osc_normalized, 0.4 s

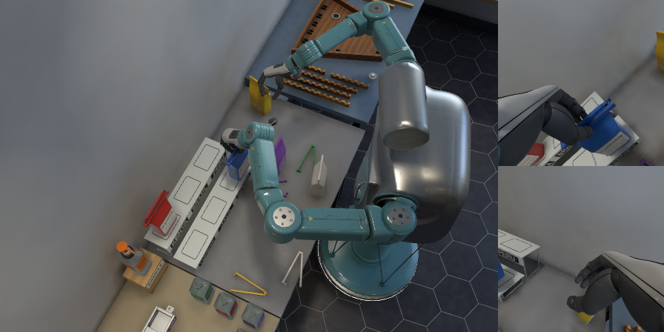R 509 -252 211, 12 44 -89, 97 -26 0, 27, tips 16 25 124, 21 68 126, 4 68 126. L 567 15 254, 0 0 -100, -96 27 0, 11, tips 15 -33 124, 21 -58 125, 4 -59 125. Base. Camera 275 738 1641, 15 -43 -89, -97 -21 -6

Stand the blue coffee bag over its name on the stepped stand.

[0.000, 0.000, 0.000, 0.000, 0.000, 0.000, 0.42, 0.000, 0.000, 0.000, 0.000, 0.000, 0.000, 0.000, 0.000, 0.000, 0.176, 0.515, 0.026, -0.008, 0.011, 0.011, 1.00, 0.000, 0.000, 0.000, 0.000, 0.000, 0.000, 0.000, 0.000, 0.000, 0.000, 0.000, 0.000]
